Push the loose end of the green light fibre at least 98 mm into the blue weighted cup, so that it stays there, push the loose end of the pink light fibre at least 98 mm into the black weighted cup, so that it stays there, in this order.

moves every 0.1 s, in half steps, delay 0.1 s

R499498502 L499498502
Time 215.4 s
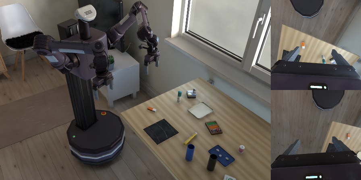C538 R450731536500600500563500578110e374656550 L523740609500600500562500578110e502662683

B500499502
B499497506
B498493512
B496489518
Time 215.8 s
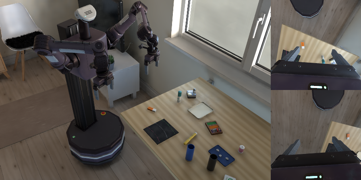C538 R451731537500600500561500579110e375656549 L522740611500600500561500579110e500662684

B495486523
B495483529
B494480535
B493477540
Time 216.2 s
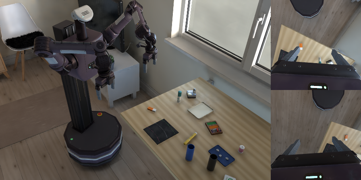C538 R454731537500600500554500584110e378656542 L519740617500600500554500584110e491662688

R498500500 L498500500 B492474545
B492471550
B491468555
B490465559
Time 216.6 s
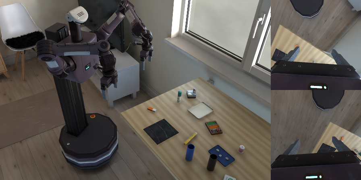C538 R460731539500600500540500591110e384656532 L512740628500600500540500592110e473662693

B490462563
B490461566
B489459570
B488457573
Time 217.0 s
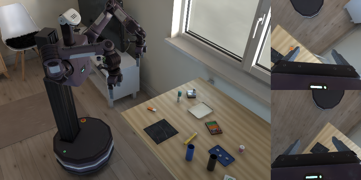C538 R468731542500600500521500598110e395656520 L500740639500600500521500598110e449662695

B488455576
B488454578
B488453580
B488452582
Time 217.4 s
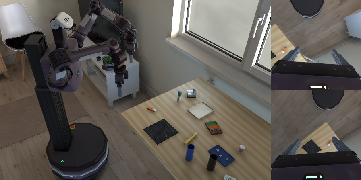C538 R476731547500600500497500600110e410656509 L483740650500600500497500600110e421662692

B488451583
B488451583
B487451583
B487451583
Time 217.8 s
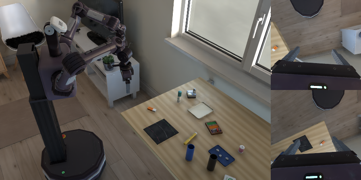C538 R483731555500600500471500596110e429656501 L464740657500600500471500596110e392662681

B488452583
B488452582
B488453580
B488454578
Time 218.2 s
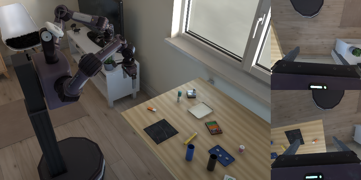C538 R487731565500600500448500585110e448656499 L443740658500600500448500585110e368662664

B488455576
B488456574
B489459571
B490461567
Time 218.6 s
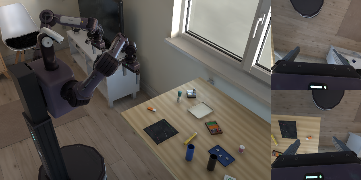C538 R489731574500600500430500571110e466656501 L425740654500600500430500571110e350662643

B490463563
B490465560
B491467556
B492470551
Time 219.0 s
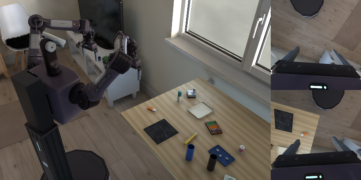C538 R489731582500600500418500557110e480656506 L411740649500600500418500557110e339662623

B492474545
B493477540
B494479536
B495482530
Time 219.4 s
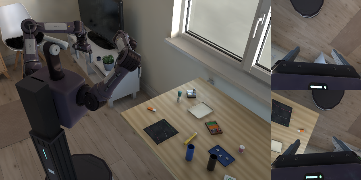C538 R488731587500600500411500546110e489656510 L402740643500600500411500546110e334662609

B495486524
B496490519
B498493513
B499496507
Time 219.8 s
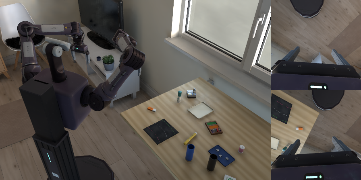C538 R487731589500600500409500540110e493656513 L398740640500600500408500540110e332662602

hold
hold
hold
R513512487500488500460
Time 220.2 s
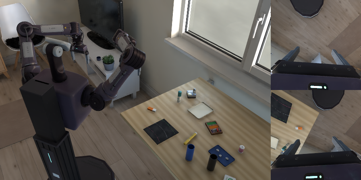C538 R487731589500600500408500540110e494656513 L398740640500600500408500540110e332662602

R531528474500476500460
R543538465500470500460
R550544461500466500500
R554548458500466500500
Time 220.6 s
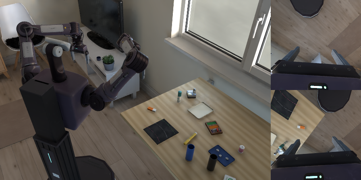C538 R496739583500600500402500519095e498660507 L398740640500600500408500540110e332662602

R553550456502466500460
R555554456500464498460
R555554456500464498460
R554554458500464500460
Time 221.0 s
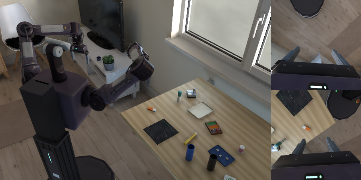C538 R508751573500600500400500492070e504666499 L398740640500600500408500540110e332662602

R552556459500464500460
R550558461500464498500
R549556464501464498463
R543556465501466498500
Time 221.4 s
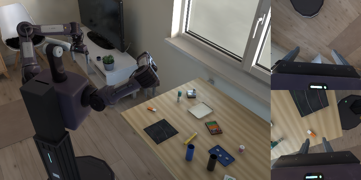C538 R520764565499600500407499464029e508672494 L398740640500600500408500540110e332662602

R540558468500466498500
R534558471500464498500
R527558477500464500500
R518554481500466500500
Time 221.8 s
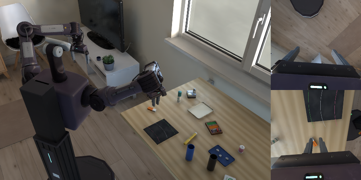C538 R528778559499600500420499440021e511677492 L398740640500600500408500540110e332662602

R513550487501470498500
R506540492501476498500
R501530496500480500500
R499516496500488500500
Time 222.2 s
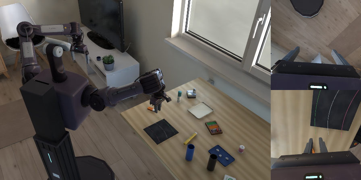C538 R531788557500600500433500426021e513680494 L398740640500600500408500540110e332662602

hold
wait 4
R498496499
R496496499
hold
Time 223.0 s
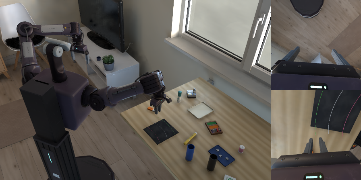C538 R531788557500600500434500425021e513680494 L398740640500600500408500540110e332662602

hold
hold
R499518496
R499540496
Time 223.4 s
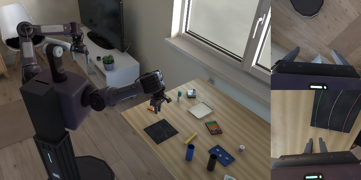C538 R530790557500600500434500424021e514681494 L398740640500600500408500540110e332662602

R500544498
R498536500
R498526499
R497516497
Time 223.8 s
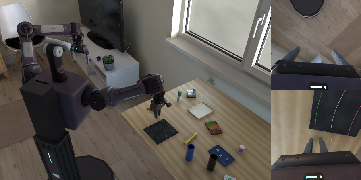C538 R531798557500600500434500425021e516685497 L398740640500600500408500540110e332662602

R498506499
hold
hold
R498498499500500500480
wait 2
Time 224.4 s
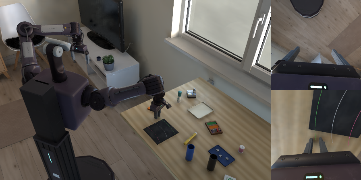C538 R531800557500600500434500425021e516686497 L398740640500600500408500540110e332662602

hold
hold
hold
hold
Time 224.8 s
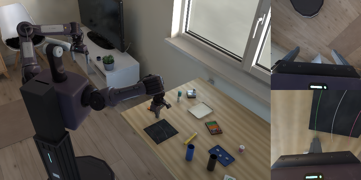C538 R531800557500600500434500425000e516686497 L398740640500600500408500540110e332662602

hold
R499478496
R499454496
R497434495505500505500e483474473
R498422492511500512500
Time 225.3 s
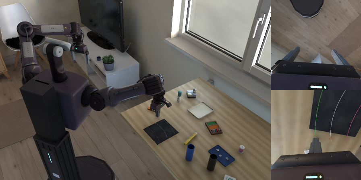C538 R531793557499600501434500424000e514682493 L398740640500600500408500540110e332662602

R501416487514500517500
R502414483518500522500
R505414478520500524500
R506418472520500522500
